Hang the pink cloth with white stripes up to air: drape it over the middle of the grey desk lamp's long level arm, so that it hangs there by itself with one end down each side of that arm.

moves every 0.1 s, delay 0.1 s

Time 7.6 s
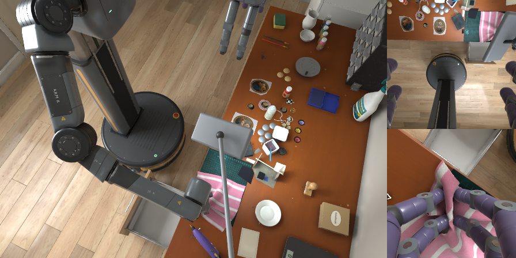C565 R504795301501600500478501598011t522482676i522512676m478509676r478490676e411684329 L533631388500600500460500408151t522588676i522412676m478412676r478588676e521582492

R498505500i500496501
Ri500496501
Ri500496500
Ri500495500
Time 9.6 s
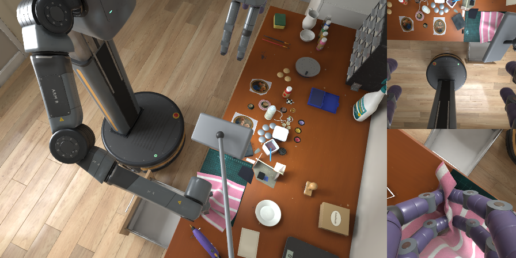C565 R503791301501600499478501598000t522485675i522503674m478508675r478490675e409682328 L534631387500600500460500408151t522588676i522412676m478412676r478588676e521582492

R495456496501502496500
R492453493502502494500
R491452490502502492500
R490452489502502491500
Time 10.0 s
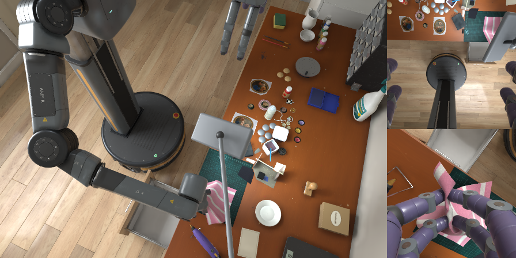C565 R502772299506600500480502598000t522485675i522503674m478508675r478490675e399674322 L533631388500600500460500408151t522588676i522412676m478412676r478588676e521582492

R489453488502503491500
R490452488503503490500
R489452488503503490500
R489453488502503490500
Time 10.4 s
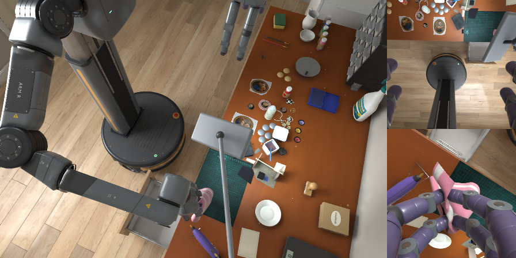C565 R497751294521598501485502599000t522485675i522503674m478508675r478490675e384659316 L533631387500600500460500408151t522588676i522412676m478412676r478588676e521582492

R490458489502503491500
R492462490502502492500
R493463491502502492500
R493462491502502491500e492438503
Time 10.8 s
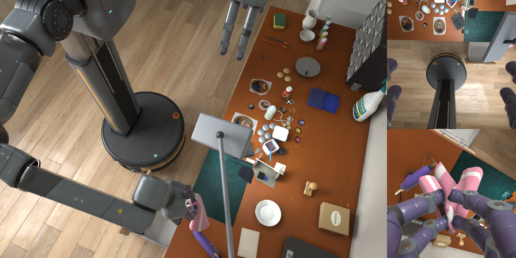C565 R493732289534594501489502599000t522485675i522503674m478508675r478490675e374636314 L533631387500600500460500408151t522588676i522412676m478412676r478588676e521582492

R491460490502502491500e488445509
R490456487502503491500
R488456487502504490500
R489456488502503490500
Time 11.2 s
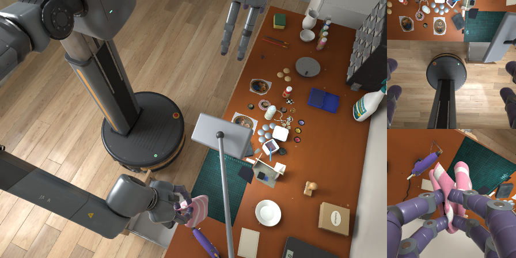C565 R490713285546589502493501600000t522485675i522503674m478508675r478490675e369611317 L534631388500600500460500408151t522588676i522412676m478412676r478588676e521582492

R490461489502502491500
R495477494501501494500
R499493498
R501501499500500500500
